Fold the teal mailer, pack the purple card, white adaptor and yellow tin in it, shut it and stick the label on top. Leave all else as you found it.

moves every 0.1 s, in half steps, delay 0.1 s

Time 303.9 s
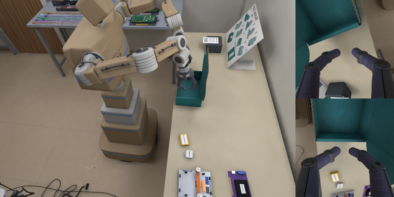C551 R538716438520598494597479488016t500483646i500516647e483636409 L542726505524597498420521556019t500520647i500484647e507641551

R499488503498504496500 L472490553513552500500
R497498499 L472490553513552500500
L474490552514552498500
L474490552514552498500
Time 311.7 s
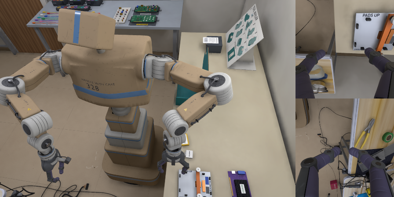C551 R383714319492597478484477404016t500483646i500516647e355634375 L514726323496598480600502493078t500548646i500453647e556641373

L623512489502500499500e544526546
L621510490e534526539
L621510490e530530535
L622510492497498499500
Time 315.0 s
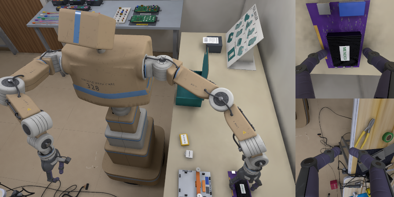C551 R383714319492597478484477404016t500483646i500516647e355634375 L588752312498597475600501494069t500543646i500458647e559663374

hold
Lt500495500i500505500
hold
Lt500495500
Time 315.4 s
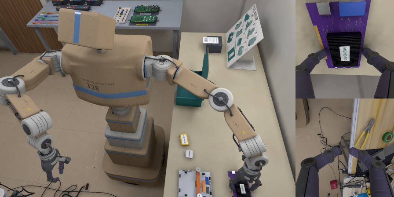C551 R383714319492597478484477404016t500483646i500516647e355634375 L587752312498597474600501494066t500541646i500458647e559663374

Lt500495500i500505500
Lt500495500i500505500
Lt500495500i500505500
Lt500501500i500505500
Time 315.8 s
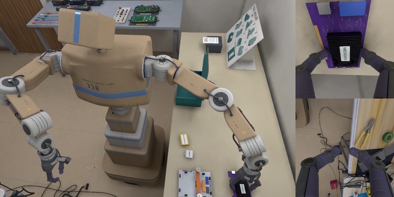C551 R383714319492597478484477404016t500483646i500516647e355634375 L588752312498597474600501494057t500536646i500462646e559663374

Li500505500
Li500505500
Lt500498500i500503500
Lt500492499i500510499
Lt500486498i500517497
L497496504t500486497i500519496
Lt500485497i500520496
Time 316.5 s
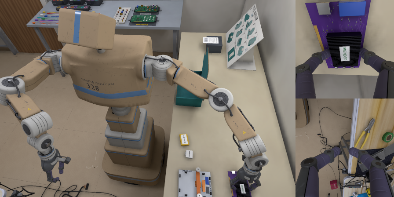C551 R383714319492597478484477404016t500483646i500516647e355634375 L588752312498597474600501494051t500534646i500466646e559663374

Lt500485497i500520495
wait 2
L497472504
L495448504
L486422504500502500500
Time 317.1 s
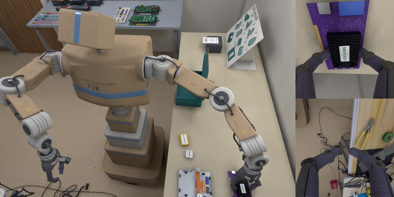C551 R383714319492597478484477404016t500483646i500516647e355634375 L587748312498597474600500494050t500534646i500467646e560660375

L472410506500506500500
L438422509500516500500
L402442513500526500500
L383456515501530502500
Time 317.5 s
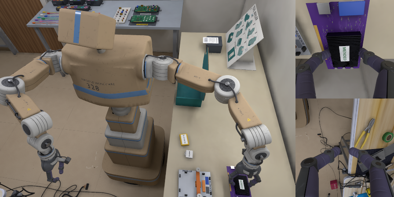C551 R383714319492597478484477404016t500483646i500516647e355634375 L577734313496597475599500484050t500534646i500467646e565653382

L377458516501530502500
L378462517501530502500
L381464518501530502500
L381466520501528502500e490480487
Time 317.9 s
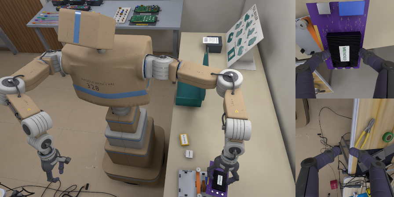C551 R383714319492597478484477404016t500483646i500516647e355634375 L555727315492597476594500466050t500534646i500467646e566651385

L379468524501526502500
L376468527501526502500
L377470529501526502500
L378472531501528502500
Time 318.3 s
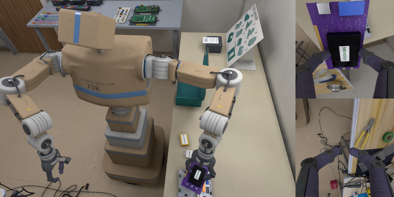C551 R383714319492597478484477404016t500483646i500516647e355634375 L528721320487597478585499448050t500533646i500467646e564647382

L378474531501526502500
L378476533501526502500e462470456
L377478535502526504500
L381478538501526502500
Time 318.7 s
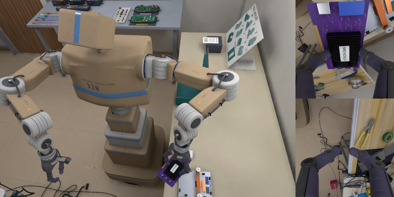C551 R383714319492597478484477404016t500483646i500516647e355634375 L507717326484597480576499435050t500533646i500467646e559643376

L383480537501524502500
L390480534503522501500
L400482531503520501500
L418486527501518502500e447478467
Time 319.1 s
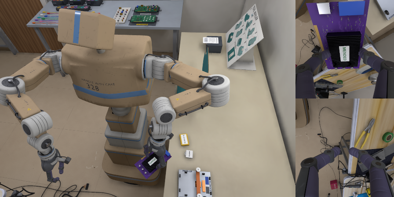C551 R383714319492597478484477404016t500483646i500516647e355634375 L482713333480597484563500422050t500533646i500467646e544637364

L436488523499514503500
L465490514501508502500
hold
hold
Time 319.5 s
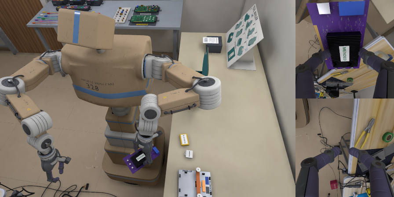C551 R383714319492597478484477404016t500483646i500516647e355634375 L473712336479597486558501418050t500533646i500467646e539634361

hold
hold
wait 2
L501496502
hold
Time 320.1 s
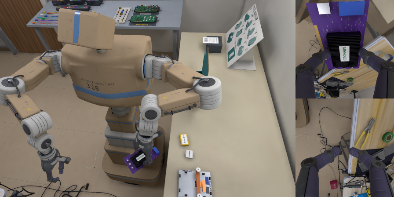C551 R383714319492597478484477404016t500483646i500516647e355634375 L474712336478597486558501418050t500533646i500467646e539634361

hold
hold
hold
B494498509
B483496524
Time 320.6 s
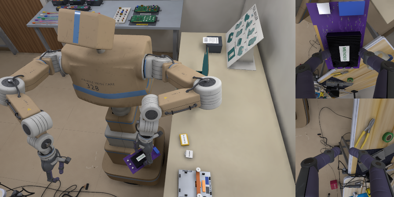C551 R383714319492597478484477404016t500483646i500516647e355634375 L474712336478597486558501418050t500534646i500467646e539634361

B471492542
B461489555
B453486566
L495496503 B450485571
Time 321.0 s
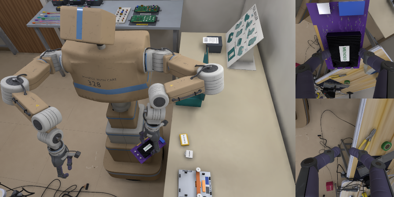C551 R397714327495597477497477403016t500483646i500516647e363634379 L485712355480597483568501426050t500534646i500467646e548634394

B450485572
B453485568
B459487559
L498496501 B469491545
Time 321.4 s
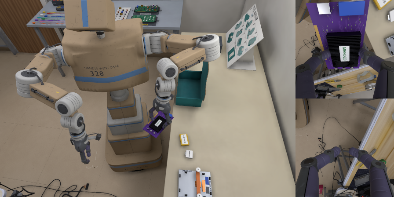C551 R414714340499597477514477404016t500483646i500516647e371634385 L496712383483597480579501439050t500533646i500467646e550634426

B480495528
B491499514
B493505513
B488512526
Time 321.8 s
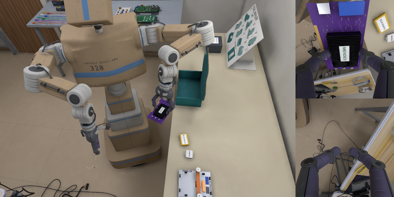C551 R423714348501597477523477405016t500483646i500516647e377635389 L500712399486597478585501447050t500533646i500467646e551635449

B479519542
B471525557
B466529566
B462532572
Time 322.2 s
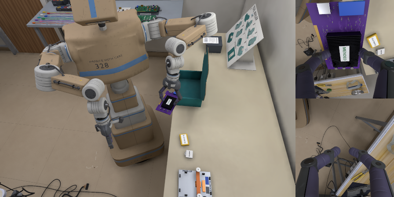C551 R441714358504597477533477408016t500483646i500516647e389634393 L512712416488597477590501456050t500533646i500467646e558634470

B463532572
B466529566
B471525558
B478518543
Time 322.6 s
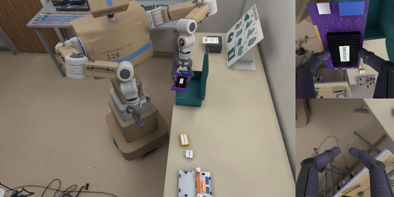C551 R476714384508597478552477418016t500483646i500516647e420634408 L533712457493596475597501477050t500533646i500467646e565634522

B486512528
hold
hold
hold
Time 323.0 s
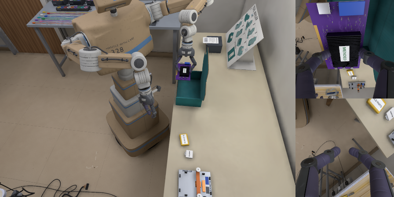C551 R485714393510597479557477421016t500483646i500516647e425634412 L536712470495597474599501484050t500533646i500467646e564634533

hold
hold
R497496504 L506512493
L514532474
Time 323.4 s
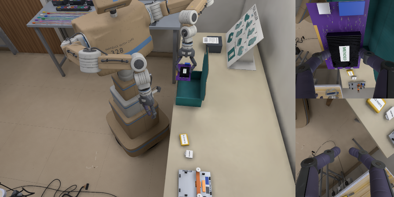C551 R485714393510597479557477421016t500483646i500516647e425634412 L536712469495597474599501483050t500533646i500467646e565634533

L522548461
L526556457
L524552462499500498500
L519542469498500496500
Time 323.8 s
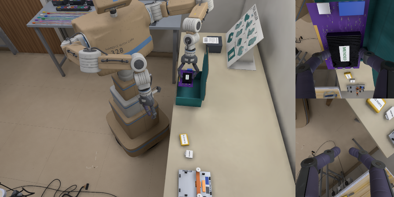C551 R485714393510597479557477421016t500483646i500516647e425634412 L542723461494597475599501483050t500534646i500467646e565642526

L509522482
R495498503
hold
hold
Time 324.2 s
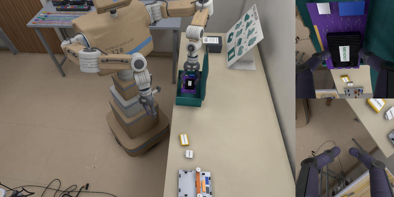C551 R485714393510597479557477421016t500483646i500516647e425634412 L544728458496597475599500483050t500533646i500467646e564644524

L498496501
hold
L497506499
L497522499
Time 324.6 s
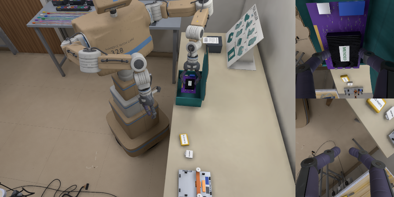C551 R484714393510597479557477421016t500483646i500516647e425634412 L544728458496597474599500483050t500533646i500467646e564644524

L496542497
L496556497
L496566502e500538487
L498566501e500538487
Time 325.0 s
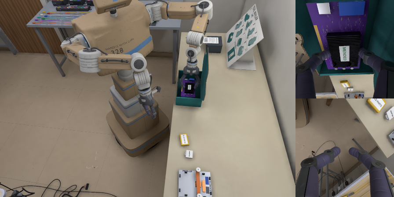C551 R484714393510597479557477421016t500483646i500516647e425634412 L544738457496597475599500483050t500534646i500467646e564649522

L498558501e497536488
L496542502e497528488
L496526502
L498518501
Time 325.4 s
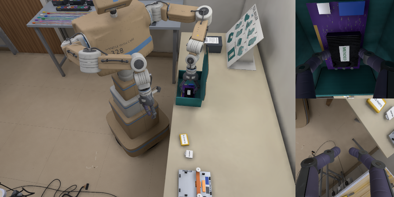C551 R485714393510597479557477421016t500483646i500516647e425634412 L544749457496597475599500483050t500533646i500467646e564656520

L498512501t500493499i500510499
Lt500501500i500501500
Lt500502500i500498500
Lt500504500i500496500
Lt500506500i500493500
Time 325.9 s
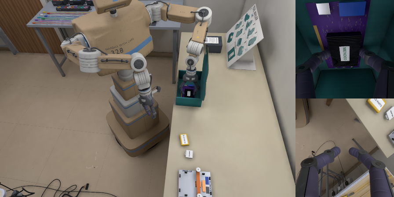C551 R484714393510597479557477421016t500483646i500516647e425634412 L544751457496597474599500483053t500536646i500466646e564657520

Li500493501
Lt500503500i500492501
Li500493501
Li500493501
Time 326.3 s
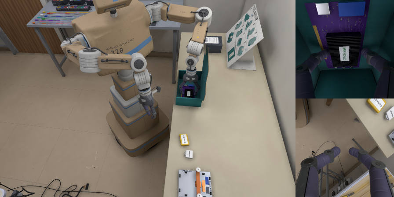C551 R484714393510597479557477421016t500483646i500516647e425634412 L544751457496597474599500483063t500541646i500462646e564657520

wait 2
L496500502
Li500496500
R485498500501494502500 L496488502
R464500499502484504500 L496468502
R441502497505472506500e453482476 L496440500i500501500
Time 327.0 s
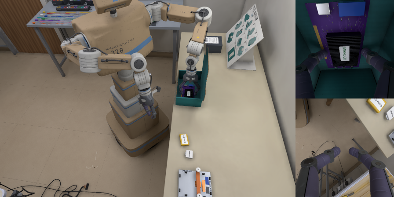C551 R484715393510597479558477422016t500483646i500516647e425634412 L544751457495597475599500483068t500541646i500457647e564657520

R421506497507462510500e438478472 L496420500i500503500
R409506498507454510500e427482468 L486412498i500504500
R400506498507450510500 L469410490
R396508495508448512500 L449420484
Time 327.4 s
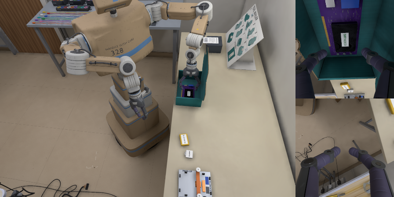C551 R470716392509598485577484438016t500483646i500516647e412630406 L543737457496596474599500484067t500541646i500458647e564649522

R395508496508448512500 L434440478
R393508497507446510500 L429456476
R394508499506448508500 L440468480
R394508499506448508500 L459478488
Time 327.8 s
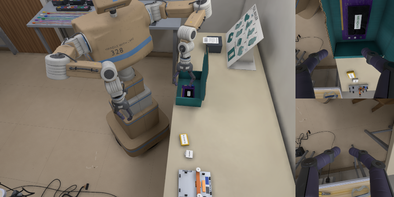C551 R446718391506600493596492475016t500483646i500516647e389630400 L530724452496597474599499483065t500541646i500459647e559640513

R393508502506446508500 L480488494
R399508501504448509500
R403508501503450507500
R418506503503458507500
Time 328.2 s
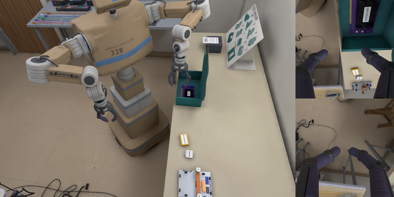C551 R424721391503600498599497512016t500483646i500516647e370632400 L526722451496597474599500483065t500541646i500459647e557640512

R433504503503466505500
R455502503502478504500
R478498501501490502500
hold
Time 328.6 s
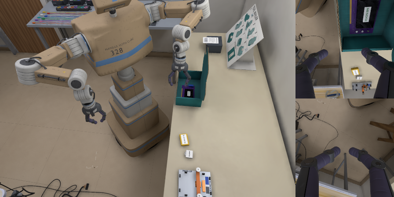C551 R412722392501600500595499531016t500483646i500516647e363634401 L526722451496597474599500483065t500541646i500459647e557640512

hold
hold
hold
hold
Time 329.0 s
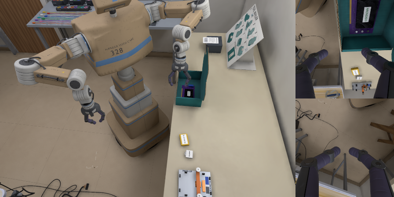C551 R412722391500600500595500532016t500483646i500516647e362634401 L526722451496597474599500483065t500541646i500459647e557640512

R504496505 L501498506
L502498508
hold
hold
hold
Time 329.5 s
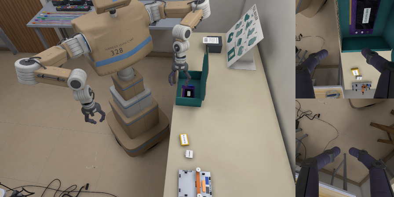C551 R412722392500600500595500532016t500483646i500516647e363633401 L526722451496597474599500483065t500541646i500459647e558640512

B500500502
B500500507
B501499516
B502498526
B503497536
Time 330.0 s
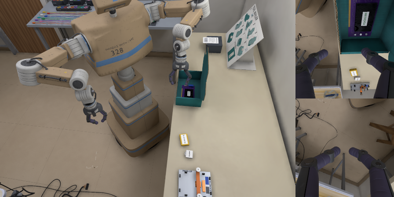C551 R416722391500600500594500535016t500483646i500516647e365633399 L528722454497597474599500486065t500541646i500459647e558640514

L501498502 B503496545
B504496553
B504495562
B505495567
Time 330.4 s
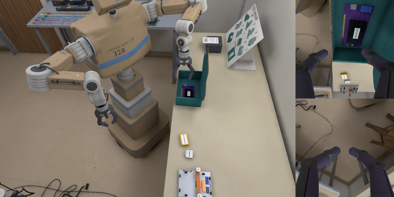C551 R435722387500600500587500549016t500483646i500516647e384633386 L536722466501597474600500502065t500541646i500459647e555640532

B506494574
B506494577
B506493582
B506493587
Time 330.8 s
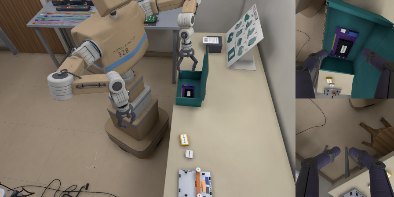C551 R462722386500600500574500567016t500483646i500516647e413633375 L543722486506597475597500524065t500541646i500459647e548640554

B507493585
B507494586
B507494586
B506494585
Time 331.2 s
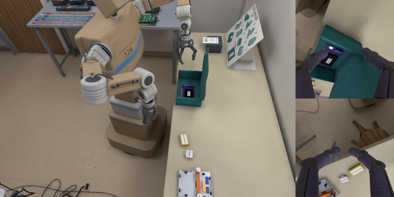C551 R492722392500600500555500583016t500483646i500516647e447633369 L546722509512597477588500547065t500541646i500459647e534640577

B506493579
B506494577
B505494572
B504495564
